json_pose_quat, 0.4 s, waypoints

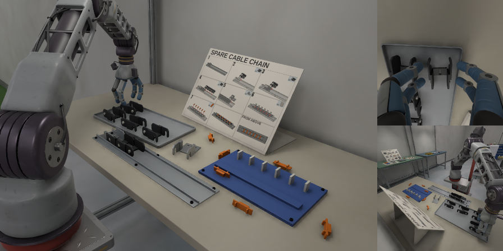R 829 458 899, 0 0 -100, 99 16 0, 66, tips 18 -41 146, 18 41 147, -18 41 146, -18 -41 146. Base. Camera 154 -574 1341, 64 64 -42, 71 -70 3
{"arm": {"position": [0.829, 0.458, 0.899], "rotation": [0.000, 0.649, 0.761, 0.000], "gripper": 0.066, "thumb": [0.018, -0.041, 0.146], "index": [0.018, 0.041, 0.147], "middle": [-0.018, 0.041, 0.146], "ring": [-0.018, -0.041, 0.146]}, "base": [0.000, 0.000, 0.000]}

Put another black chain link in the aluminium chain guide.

{"arm": {"position": [0.829, 0.458, 0.880], "rotation": [0.005, 0.649, 0.761, 0.001], "index": [0.018, 0.042, 0.147], "middle": [-0.018, 0.041, 0.147]}}
